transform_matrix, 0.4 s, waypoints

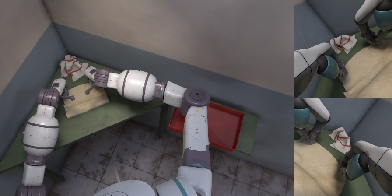R 864 -73 31, 6 0 -100, 97 24 6, 0, tips 21 55 151, 31 66 154, 7 64 152. L 859 96 30, 6 0 -100, -97 22 -6, 0, tips 15 -55 152, 27 -59 153, 5 -64 155. Base. Camera 111 -87 1286, 40 -16 -90, -38 -92 0
right matrix: -0.235 0.970 0.062 0.864 0.972 0.236 -0.001 -0.073 -0.016 0.060 -0.998 0.031; gripper: 0.000; thumb: 0.021 0.055 0.151; index: 0.031 0.066 0.154; middle: 0.007 0.064 0.152
left matrix: -0.215 -0.975 0.057 0.859 -0.976 0.216 0.000 0.096 -0.012 -0.055 -0.998 0.030; gripper: 0.000; thumb: 0.015 -0.055 0.152; index: 0.027 -0.059 0.153; middle: 0.005 -0.064 0.155
base: 0.000 0.000 0.000

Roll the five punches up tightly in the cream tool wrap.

right matrix: -0.234 0.969 0.076 0.861 0.972 0.235 -0.004 -0.074 -0.021 0.073 -0.997 0.039; thumb: 0.024 0.070 0.145; index: 0.030 0.054 0.149; middle: 0.006 0.063 0.151
left matrix: -0.215 -0.974 0.069 0.856 -0.976 0.216 -0.003 0.096 -0.012 -0.068 -0.998 0.037; thumb: 0.021 -0.051 0.153; index: 0.031 -0.065 0.155; middle: 0.005 -0.065 0.155
